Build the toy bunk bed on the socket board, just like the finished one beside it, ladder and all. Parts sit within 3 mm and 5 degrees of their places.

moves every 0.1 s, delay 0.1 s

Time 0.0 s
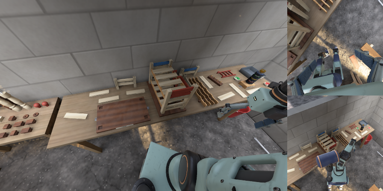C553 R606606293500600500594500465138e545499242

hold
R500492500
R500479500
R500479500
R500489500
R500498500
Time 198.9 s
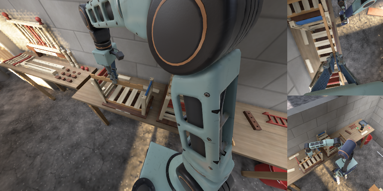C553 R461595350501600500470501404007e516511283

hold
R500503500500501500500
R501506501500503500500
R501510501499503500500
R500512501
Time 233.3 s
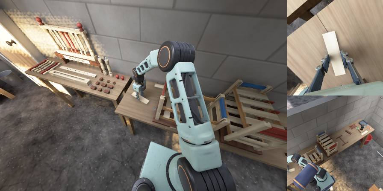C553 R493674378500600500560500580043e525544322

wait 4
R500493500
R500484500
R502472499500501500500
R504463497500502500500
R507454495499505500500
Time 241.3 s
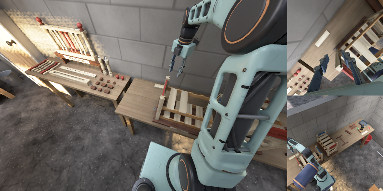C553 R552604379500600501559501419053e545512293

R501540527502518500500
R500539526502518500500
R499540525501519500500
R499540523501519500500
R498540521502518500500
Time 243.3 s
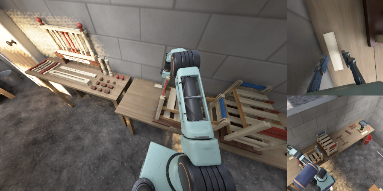C553 R550668409502600504467505406053e538556329

R500510501
hold
hold
R500500500500499500460
R500500500500499500460
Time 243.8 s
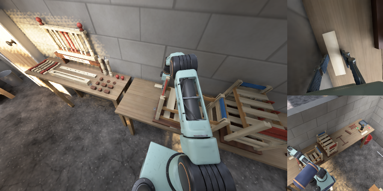C553 R550674409502600505467505406053e538560331

R500500500500500500460
R500500499500500500460
R500500500500500500490
R499500500500500500490
R500500500500500500490
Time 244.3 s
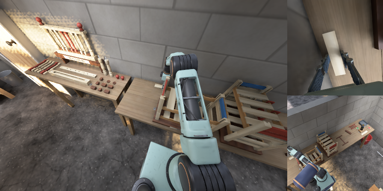C553 R550674409502600505467505406043e538560331

hold
hold
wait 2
R500492500
R501483499500499500500
R505473495500495500500
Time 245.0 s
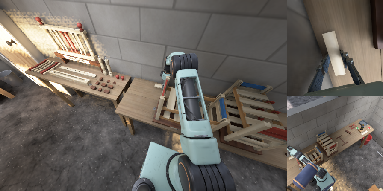C553 R551672409502600505468505406043e538559330

R509466491500491500500
R514458487500487500500
R517454483499484500500
R519452481499482500500
R518453480499482500500
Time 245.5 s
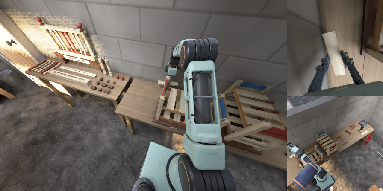C553 R557651403501600506490506401043e542543323

R517454479499483500500
R517453477499483500500
R516453475499483500500
R515457474499483500500
R515465473499482500500
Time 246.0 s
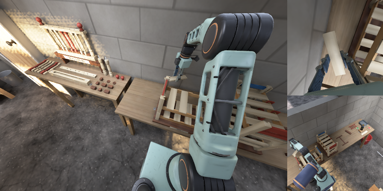C553 R566626390499600506522506403043e548525308

R514477472499482500500
R514488469499482500500
R514496466499482500500
R514500465499482500500
R513500463499481499500
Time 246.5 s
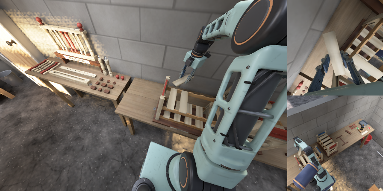C553 R573617374498600505554505416043e553514294

R513500461499481499500
R512500460499481500500
R511500457499481500500
R510500455500481500500
R508499451499481500500
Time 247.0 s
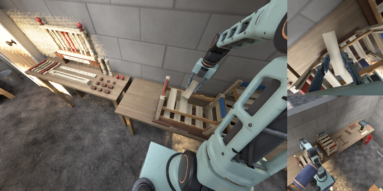C553 R580617352497600504580504440043e554506279

R507500450499482500500
R506506458499486500500
R504511470499490500500
R502509485499494500500
R501503495
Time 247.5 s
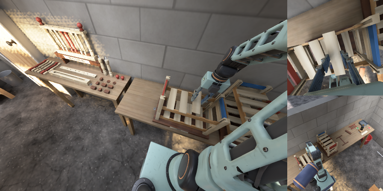C553 R582620330496600502593504463043e551501264

hold
hold
R500505499499498500500
R500510498499496500500
R500513498
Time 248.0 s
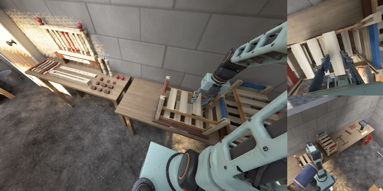C553 R583622330496600501594504465043e551501264

R500511499
R500506500
hold
hold
hold
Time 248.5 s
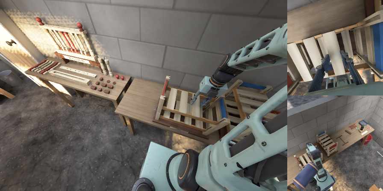C553 R583625329496600501594504467043e553502267

R500501500500500500510
hold
hold
hold
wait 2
R501488500
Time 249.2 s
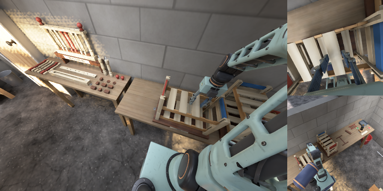C553 R583626329496600501594504467053e553502267

R504477498500501500500
R514472492500505500500
R526472487500509500500
R537473482500513501500
R542475479500515501500
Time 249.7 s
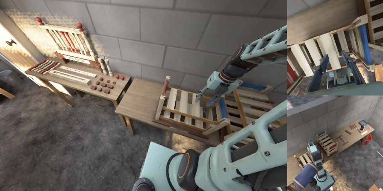C553 R589615326497600502592504460053e551500261

R546477477500516500500
R545480477500516500500
R547480476500517500500
R547481476500517500500
R547482476500517500500
